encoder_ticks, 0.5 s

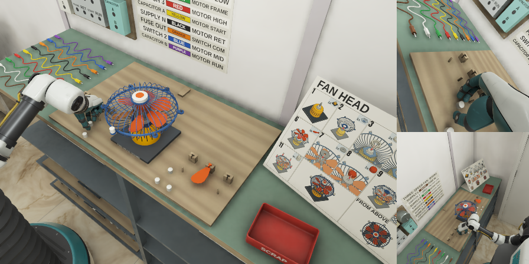R joints 3 4 108 21 -79 -27, 444 -193 27, 0 0 -100, 86 51 0, 25, tips 15 27 124, 24 67 126, 6 67 125, -10 41 65, -21 39 59. Torso joints 450. Base. Camera 18 -861 731, 60 35 -72, 52 -85 1
2088,2091,3282,2292,1151,1736,25,15,27,124,24,67,126,6,67,125,-10,41,65,-21,39,59,450,0,0,2048

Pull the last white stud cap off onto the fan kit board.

2118,2167,3343,2402,1048,1738,25,15,27,124,24,67,125,7,67,125,-10,40,65,-21,39,59,450,0,0,2048
